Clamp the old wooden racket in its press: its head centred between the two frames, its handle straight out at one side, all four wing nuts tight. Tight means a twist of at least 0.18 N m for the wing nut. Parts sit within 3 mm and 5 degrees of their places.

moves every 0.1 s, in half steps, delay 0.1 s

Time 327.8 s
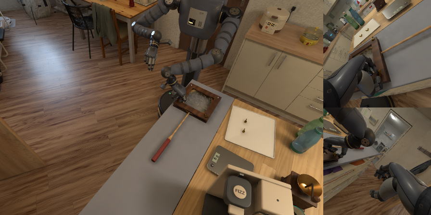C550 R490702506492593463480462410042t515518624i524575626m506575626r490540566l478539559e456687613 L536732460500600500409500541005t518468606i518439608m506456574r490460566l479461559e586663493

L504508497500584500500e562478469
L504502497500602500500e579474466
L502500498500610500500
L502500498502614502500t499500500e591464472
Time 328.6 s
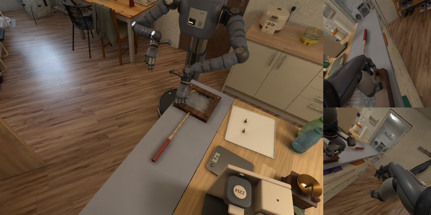C550 R490702506492593463480462410042t515518624i524575626m506575626r490540566l478539559e456687613 L536734459501600500541500591006t518468606i518438608m506456574r490460566l479461559e617651482

L498498498501580504500
L497498496501546504500
L498498498500530502500t499499500
L498498498500528500500
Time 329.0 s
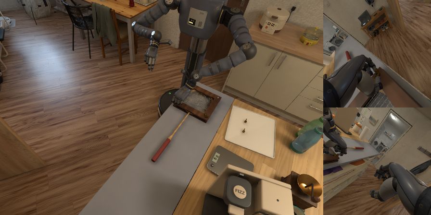C550 R490702506492593463480462410042t515518624i524575626m506575626r490540566l478539559e456687613 L536734459500600500582500557006t518468607i518438608m506456574r490460566l479461559e624644481

L498500498502528500500t499499499
L500500500502528500500
L500500500500528500500e475466498
L500498498500528500500e477478498
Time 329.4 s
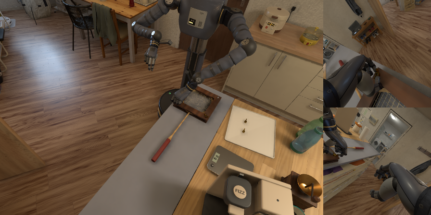C550 R490702506492593463480462410042t515518624i524575626m506575626r490540566l478539559e456687613 L536734459500600500592499538005t517467607i518438608m506456574r490460566l479461559e621637480

L498498498498528500500t500500499
L498498498498528500500i500501499
L500500500500528500500
L500500500502530500500e528560507
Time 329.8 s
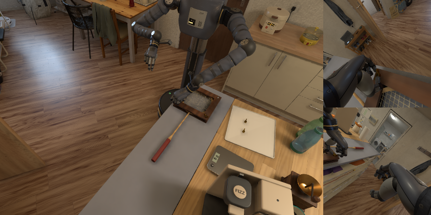C550 R490702507492593463480462410042t515518624i524575626m506575626r490540566l478539559e456687613 L535733458500600499598500518006t518468607i518438608m506456574r490460566l479461559e621638480

L500500500500530500500e524558510
L500500500500528500500t499499499
L500500500500528500500i500500501e506542509
L498500500500530500500t499499500
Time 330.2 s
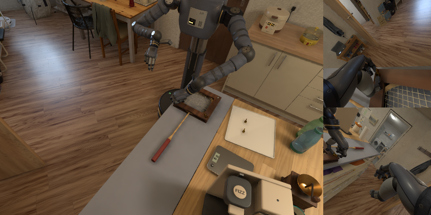C550 R490702506492593463480462410042t515518624i524575626m506575626r490540566l478539559e456687613 L535733458500600500600500496006t518468606i518438607m506456574r490460566l479461559e625650482

L500500500500548500500e479546510
L498500500500576500500
L498500500500580500500i500501499
L496500503500566500500
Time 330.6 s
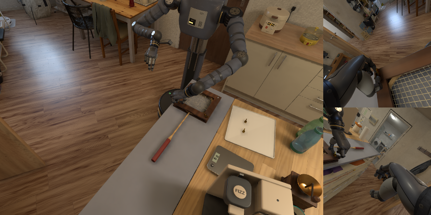C550 R490702506492593463480462410042t515518624i524575626m506575626r490540566l478539559e456687613 L535733458500600500588500453006t517468606i518438609m506456574r490460566l479461559e620659484

L498498502500524500500
L500494500500474500500
L504492499500442498500t500498499e561480491
L504490499500430498500e565470491
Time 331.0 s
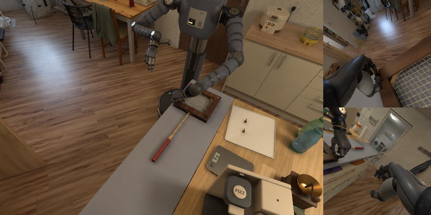C550 R490702506492593463480462410042t515518624i524575626m506575626r490540566l478539559e456687613 L535733458500600500587500450005t517468606i518438608m506456574r490460566l479461559e615661484

L502490500500428500500t501500500e557464492
L500492500500434500500
L500492500500442500500
L500492502500450502500
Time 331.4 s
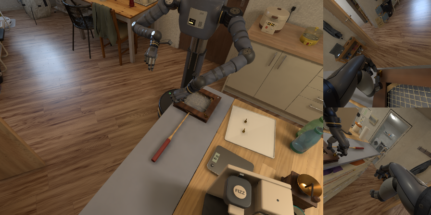C550 R490702506492593463480462410042t515518624i524575626m506575626r490540566l478539559e456687613 L535731458501600500600499500005t518467606i518438608m506456574r490460566l479461559e627653482

L502494502500452502500e510474496
L502496502500452500500e513500502
L502496502500446500500
L502498500500440500500
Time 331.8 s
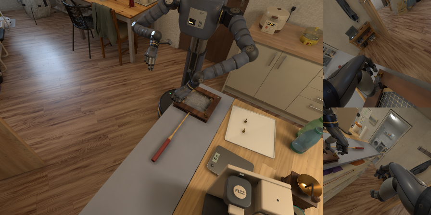C550 R490702506492593463480462410042t515518624i524575626m506575626r490540566l478539559e456687613 L536730459500600500593500536005t518467606i518438608m506456574r490460566l479461559e629648482

L500498498500438500500
L500498500500434500500
L500500500500416500500
L500500502500394500500e442540506
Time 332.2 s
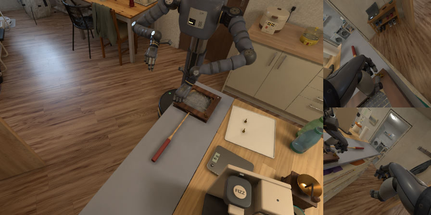C550 R490702506492593463480462410042t515518624i524575626m506575626r490540566l478539559e456687613 L536729459500600501564500577005t518467606i518438608m506456574r490460566l479461559e630654483

L500500502500384498500
L498500502500382498500e403536513
L499502504500382498500
L499500504500384498500
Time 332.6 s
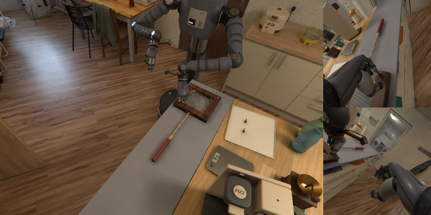C550 R490702506492593463480462410042t515518624i524575626m506575626r490540566l478539559e456687613 L536729459499600500482499598005t518467606i518438608m506456574r490460566l479461559e615663485

L501504506502392498500e402524531
L499506506502402498500
L499512504502420498500
L498518502502446498500
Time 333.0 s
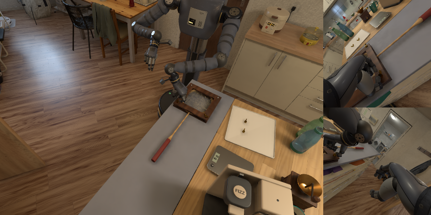C550 R490702506492593463480462410042t515518624i524575626m506575626r490540566l478539559e456687613 L536730460499600500417499556005t518467606i518438608m506456574r490460566l479461559e594669492

L500518502500496498500
L502514500500546500500
L504506497500582500500
L504502497500602500500
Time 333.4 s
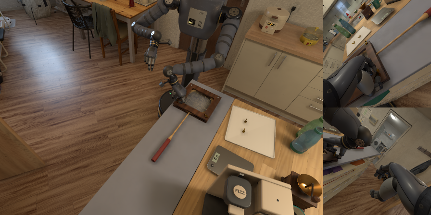C550 R489702506492593463480462410042t515518624i524575626m506575626r490540566l478539559e456687613 L536734459500600500423500564005t518467606i518438608m506456574r490460566l479461559e592671494

L504500497500612500500t499500500e597476465
L502500498500616502500t499500500
L500500498502616502500e599464477
L500500498500616500500t499500500
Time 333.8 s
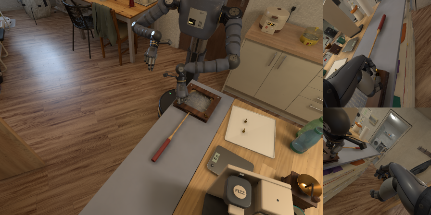C550 R490702506492593463480462410042t515518624i524575626m506575626r490540566l478539559e456687613 L536734459500600500498500600006t518468606i518438608m506456574r490460566l479461559e612667487

L500500498500614502500e579458488
L500500498502610502500
L498498498500588502500t499500500
L498498498500564502500
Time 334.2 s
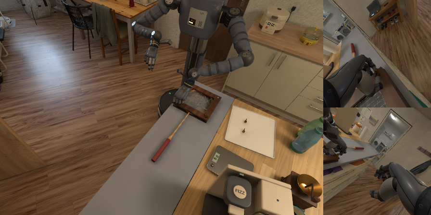C550 R490702506492593463480462410042t515518624i524575626m506575626r490540566l478539559e456687613 L536734459501600500573499568006t518468606i518438608m506456574r490460566l479461559e628658484

L498498498502554502500e498462490
L500500498502550502500i500501500
L500498498500548502500t499499500
L498498498498548500500
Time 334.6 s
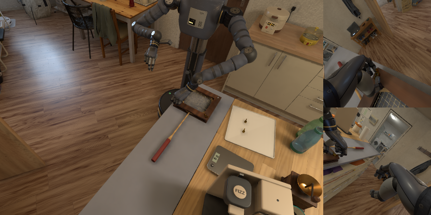C550 R490702506492593463480462410042t515518624i524575626m506575626r490540566l478539559e456687613 L536734458501600500594499533006t517468606i518438608m506456574r490460566l479461559e629650482

L498500498498548500500
L498500500500546500500e500542510
L498500500502546500500e494554513
L498500500502556500500e478560516
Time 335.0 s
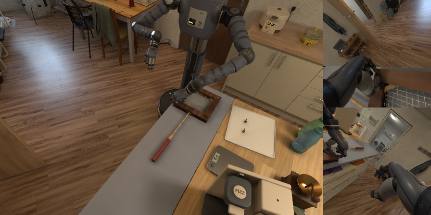C550 R490702506492593463480462410042t515518624i524575626m506575626r490540566l478539559e456687613 L535734458501600499600499498006t517468607i518438608m506456574r490460566l479461559e627654483

L498500500500574500500
L498500500500584500500t500498499
L496500503500574500500
L498498502500544500500
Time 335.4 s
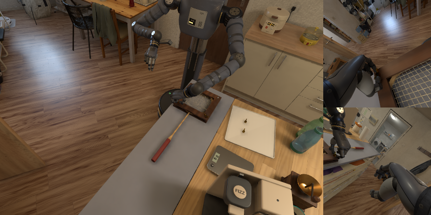C550 R490702506492593463480462410042t515518624i524575626m506575626r490540566l478539559e456687613 L535734458500600500584500446006t517468607i518438608m506456574r490460566l479461559e618663485

L500494500500494500500
L502492500500452498500
L504490499500430498500e572478492
L502488500500422500500e562444483
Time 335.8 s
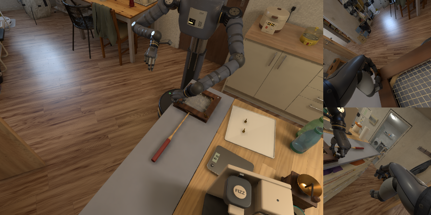C550 R490702506492593463480462410042t515518624i524575626m506575626r490540566l478539559e456687613 L535733458500600500591499458005t517467606i518438608m506456574r490460566l479461559e618664485

L500490500500428502500t500501500e541422481
L502494500500444500500e518432485
L502494500500456500500
L500494500500460500500
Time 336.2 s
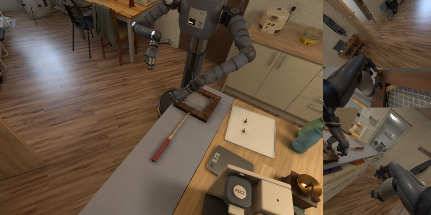C550 R490702506492593463480462410042t515518624i524575626m506575626r490540566l478539559e456687613 L535731458501600500600499506005t517467606i518438608m506456574r490460566l479461559e627650482

L502496502500460500500e486448492
L502496502500460500500
L500496502502458500500
L500498502502452500500
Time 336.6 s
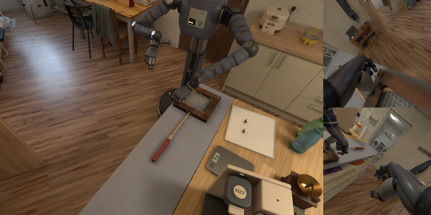C550 R490702506492593463480462410042t515518624i524575626m506575626r490540566l478539559e456687613 L536730458501600500594499535005t517468606i518438608m506456574r490460566l479461559e625640480

L502498500500446500500
L502498498498444500500
L500498500498434500500e490530504
L498500502500412500500
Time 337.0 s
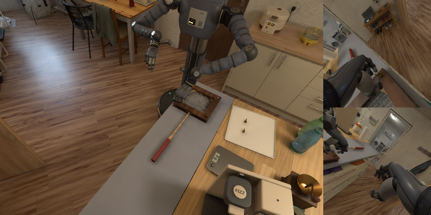C550 R490702506492593463480462410042t515518624i524575626m506575626r490540566l478539559e456687613 L536730458501600500571499570005t517468606i518438608m506456574r490460566l479461559e627646481

L498500502500392500500e440536504
L498500502500384500500
L498500502498382498500e403530513
L501502504500382498500
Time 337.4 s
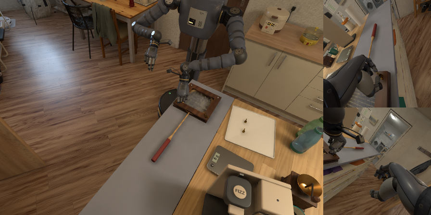C550 R490702506492593463480462410042t515518624i524575626m506575626r490540566l478539559e456687613 L536729459499600500497500600005t517468606i518438608m506456574r490460566l479461559e616654482

L499500504500386498500
L499504506502394498500
L499508506502406498500e421522534
L499516504502426498500e434514532
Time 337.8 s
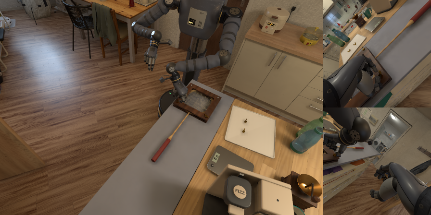C550 R490702506492593463480462410042t515518624i524575626m506575626r490540566l478539559e456687613 L536730459499600500424500565005t517468606i518438608m506456574r490460566l479461559e596662488

L498516502502450500500e455510524
L500508502500476500500
hold
hold
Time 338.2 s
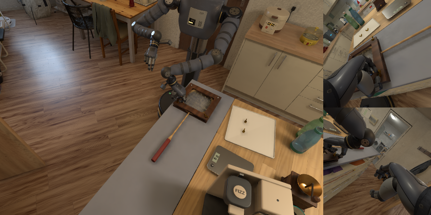C550 R490702506492593463480462410042t515518624i524575626m506575626r490540566l478539559e456687613 L536732460500600500407500538005t517468606i518438608m506456574r490460566l479461559e586664493

hold
L500506500500528500500
L500510498500558500500
L504508497500584500500
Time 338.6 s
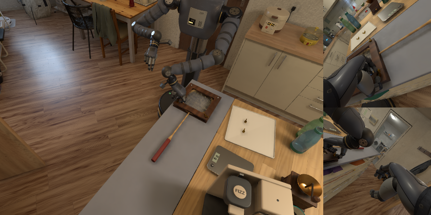C550 R489702506492593463480462410042t515518624i524575626m506575626r490540566l478539559e456687613 L536733460500600500414500551005t517468606i518438608m506456574r490460566l479461559e588664492

L504502497500602500500e581474464
L504502497502612500500
L501502496502614500500e593464472
L501500496500616502500
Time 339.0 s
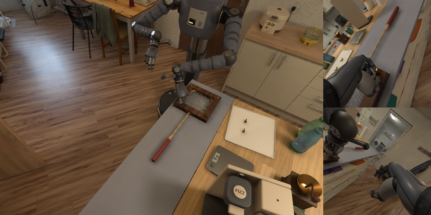C550 R490702507492593463480462410042t515518624i524575626m506575626r490540566l478539559e456687613 L536734459501600500476500597006t518468606i518438608m506456574r490460566l479461559e604660485

L502500498500616502500e589462485
L500500498500616502500
L500500498502612502500t499500501e554456493
L500498498500582502500
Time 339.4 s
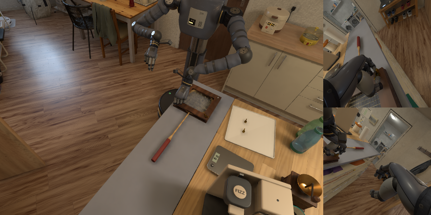C550 R490702506492593463480462410042t515518624i524575626m506575626r490540566l478539559e456687613 L536734459501600500560499580006t518468606i518438608m506456574r490460566l479461559e622652482

L497498496500548502500i500501499
L498498498500534502500
L498498498500532502500
L498498500500532500500e481460495
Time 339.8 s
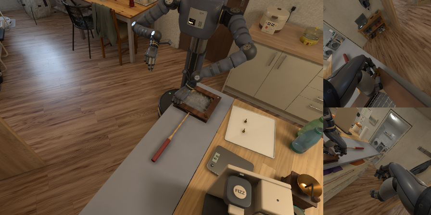C550 R490702506492593463480462410042t515518624i524575626m506575626r490540566l478539559e456687613 L536734459500600500586500551006t517468607i518438608m506456574r490460566l479461559e625645481

L498500500500534500500t499499499
L498500498500532500500t500499499e477468498
L498498498500530500500e498502500
L498498498500530500500
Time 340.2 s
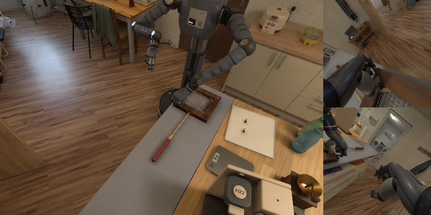C550 R490702506492593463480462410042t515518624i524575626m506575626r490540566l478539559e456687613 L536734458501600500596500528006t517469607i518438608m506456574r490460566l479461559e620637480

L500500500500532500500i500501500
L502500500500532500500t499498499e528562509
L500500500500532500500
L500500500500532500500t499498499e508550511
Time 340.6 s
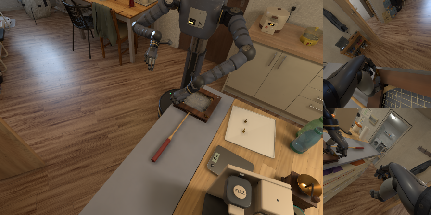C550 R490702506492593463480462410042t515518624i524575626m506575626r490540566l478539559e456687613 L536734458500600500600500505006t518468607i518438608m506456574r490460566l479461559e625647481

L498500500500532500500t499498499
L498500500500542500500e488546512
L498500500500566500500
L498500500500580500500
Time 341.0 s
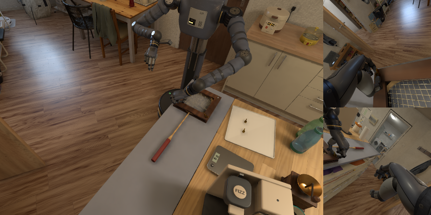C550 R490702507492593463480462410042t515518624i524575626m506575626r490540566l478539559e456687613 L535734458500600500597500474005t518467606i518438608m506456574r490460566l479461559e624657483

L496500503500572500500
L498498502500544500500
L500496500500494500500
L500492498500452498500
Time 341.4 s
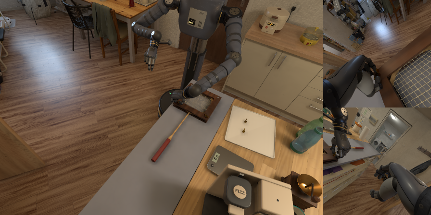C550 R489702506492593463480462410042t515518624i524575626m506575626r490540566l478539559e456687613 L535734459500600500578501438005t517468606i518438608m506456574r490460566l479461559e612662485

L504490499500432498500
L504488499498426500500e568472492
L502490500498428500500t500501500e551460491
L500492500500436500500i500499500
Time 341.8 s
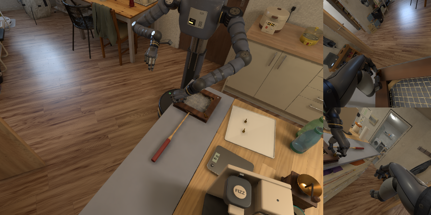C550 R490702506492593463480462410042t515518624i524575626m506575626r490540566l478539559e456687613 L536732458501600499599499485004t517466606i518439608m506456574r490460566l479461559e625658484

L500494502502444502500t501501501
L500494502500446502500e513474496
L502494502500446500500
L502496502502444500500i500501500
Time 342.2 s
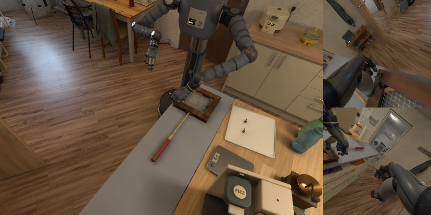C550 R490702506492593463480462410042t515518624i524575626m506575626r490540566l478539559e456687613 L536730458500600500596500528005t518467607i518438608m506456574r490460566l479461559e630651482

L502498500500440500500
L500498500500438500500
L500498500500432500500
L500500500500412500500
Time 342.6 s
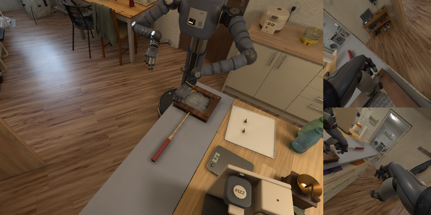C550 R490702506492593463480462410042t515518624i524575626m506575626r490540566l478539559e456687613 L536730459500600501574499567005t518467607i518438608m506456574r490460566l479461559e631654483

L500500502500392498500e440538506
L500500502498384498500
L498500502498384498500
L499502504500384498500e396532520
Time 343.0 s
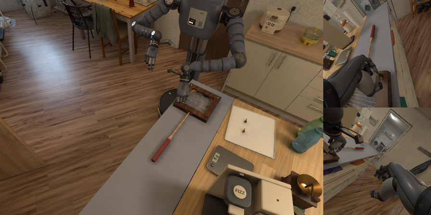C550 R490702506492593463480462410042t515518624i524575626m506575626r490540566l478539559e456687613 L536729459499600500502500600005t518467607i518439608m506456574r490460566l479461559e619663485

L501502504502384498500
L501502504502390498500
L499508506502402498500
L499514506502422498500e426506531
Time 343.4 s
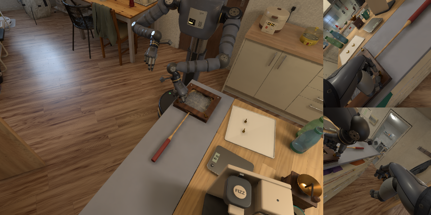C550 R490702506492593463480462410042t515518624i524575626m506575626r490540566l478539559e456687613 L536730459499600500426499567005t518467607i518439608m506456574r490460566l479461559e598670491

L501518504502450498500e451504523
L500516500500502500500e497510507
L502514500500550500500
L504506497500584500500
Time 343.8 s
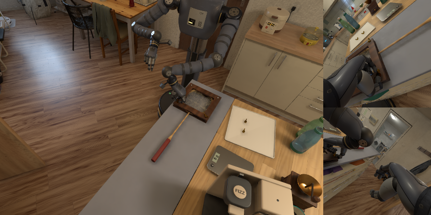C550 R489702506492593463480462410042t515518624i524575626m506575626r490540566l478539559e456687613 L536733460500600500415500553005t518467607i518439608m506456574r490460566l479461559e589672495

L504502497500604500500
L502500498500612500500e600478466
L502502498500616500500
L502502498500616500500e599462475
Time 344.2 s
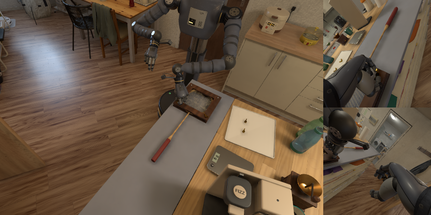C550 R490702506492593463480462410042t515518624i524575626m506575626r490540566l478539559e456687613 L536734459500600500478500597006t518468607i518438608m506456574r490460566l479461559e607670489

L502500498502616502500t499500499
L500500498502612502500t498500499e577458489
L500500498500606502500
L500498498500586502500
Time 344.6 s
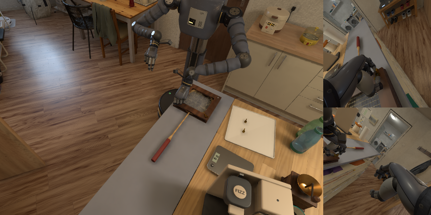C550 R490702506492593463480462410042t515518624i524575626m506575626r490540566l478539559e456687613 L536734459501600500560499580006t518468606i518438608m506456574r490460566l479461559e626662485

L498498498500564502500t499500500
L498498498502554502500
L498498498502552502500e492460489
L498498498500550502500
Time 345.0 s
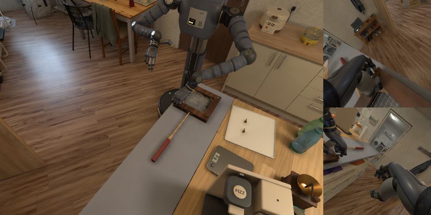C550 R490702506492593463480462410042t515518624i524575626m506575626r490540566l478539559e456687613 L536734459501600500591499541006t517468606i518438608m506456574r490460566l479461559e630654483

L500498498498548500500i500501499
L498498498500548500500
L498498498500550500500t500499500e496546511
L498498500500550502500e493558516
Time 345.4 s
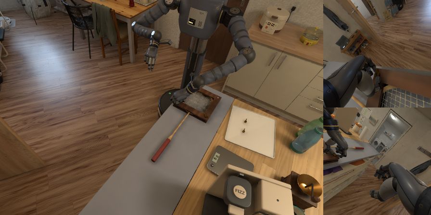C550 R490702507492593463480462410042t515518624i524575626m506575626r490540566l478539559e456687613 L535734458501600500600499505006t517468606i518438607m506456574r490460566l479461559e627652482

L498500500500562500500e473560517
L498500500500580500500
L498500502502582500500
L496500503502568500500
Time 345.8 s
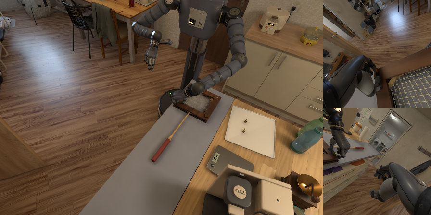C550 R490702506492593463480462410042t515518624i524575626m506575626r490540566l478539559e456687613 L535734458500600500589500455006t518468607i518438607m506456574r490460566l479461559e621664485

L498500502500546500500i500500501
hold
hold
L500500502
